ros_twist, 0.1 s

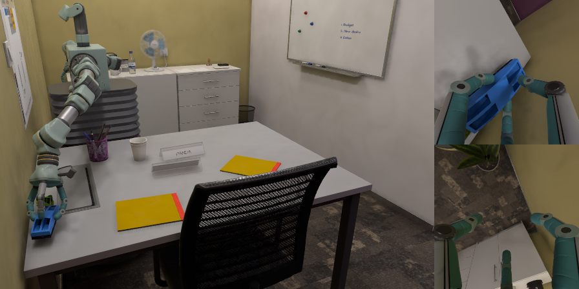R 73 -589 177, 3 -23 -97, 51 -84 21, 93, tips 0 -54 146, 47 27 146, -47 27 146. L 262 940 64, 19 58 -79, 12 79 61, 49, tips 0 31 147, 29 -15 147, -29 -16 147. Base. Camera 166 1953 625, -39 -85 -36, -91 42 0

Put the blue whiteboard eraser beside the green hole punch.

right_twist: {linear: {x: 0.000, y: 0.000, z: 0.000}, angular: {x: 0.00, y: 0.00, z: 0.00}}
right_gripper: {position: 0.093}
right_thumb: {thumb_x: 0.000, thumb_y: 0.000, thumb_z: 0.000}
right_index: {index_x: 0.000, index_y: 0.000, index_z: 0.000}
right_middle: {middle_x: 0.000, middle_y: 0.000, middle_z: 0.000}
left_twist: {linear: {x: 0.000, y: -0.002, z: -0.054}, angular: {x: 0.00, y: 0.00, z: 0.00}}
left_gripper: {position: 0.035}
left_thumb: {thumb_x: 0.000, thumb_y: 0.000, thumb_z: 0.000}
left_index: {index_x: -0.010, index_y: 0.000, index_z: 0.000}
left_middle: {middle_x: 0.000, middle_y: 0.000, middle_z: 0.000}
cmd_vel: {linear: {x: 0.000, y: 0.000}, angular: {z: 0.00}}
